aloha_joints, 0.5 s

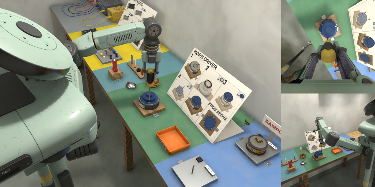R joints -70 115 77 95 64 100 -83, 687 145 231, 0 1 -100, 80 -60 0, 31. Torso joints 618. Base. Camera -5 -594 924, 51 60 -62, 76 -65 0
[-1.226, 2.014, 1.337, 1.654, 1.108, 1.749, -1.445, 0.26, 0.618, 0.000, 0.000, 0.000]

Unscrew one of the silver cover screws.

[-1.235, 2.041, 1.368, 1.645, 1.077, 1.718, -2.394, 0.00, 0.618, 0.000, 0.000, 0.000]
